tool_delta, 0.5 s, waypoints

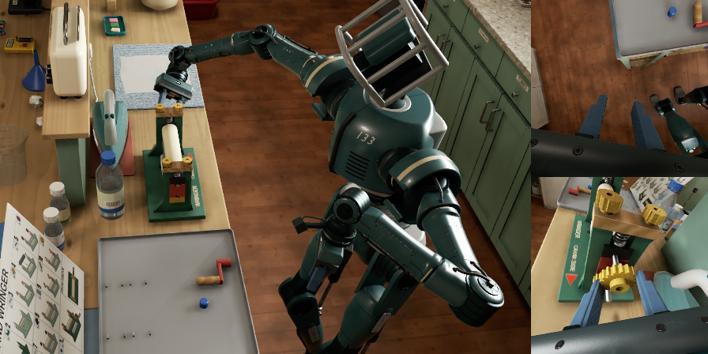R -184 1298 1766, -11 45 -89, -85 -50 -15, 43. L 210 1159 1019, -24 96 -12, 17 16 97, 34. Base. Camera 2286, 6 65 76, 100 -9 0

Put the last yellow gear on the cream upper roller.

R507500511500500501488 L500500500 B500500500
